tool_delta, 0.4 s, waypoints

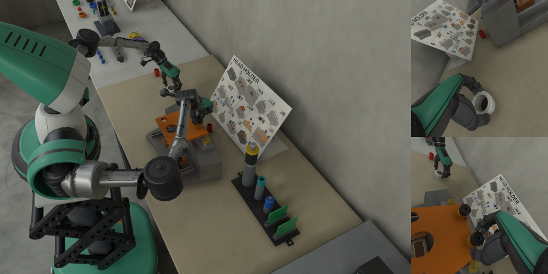R -33 940 958, 2 100 -1, 41 0 91, 37, tips 15 21 124, 23 73 125, 6 73 125, -10 40 63, -21 39 57. L -185 1132 1385, 0 100 0, -83 0 55, 50, tips 15 -15 124, 25 -79 126, 7 -80 125, -10 -43 56, -22 -42 51. Base. Camera 1168, 0 74 67, 100 1 0

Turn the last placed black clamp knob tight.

R498503500499501404499t500501500i501499500m500499500r500500503l501499502 L500500500500500500485t504465490i498519497m500518495r500500500l500500500 B500500500
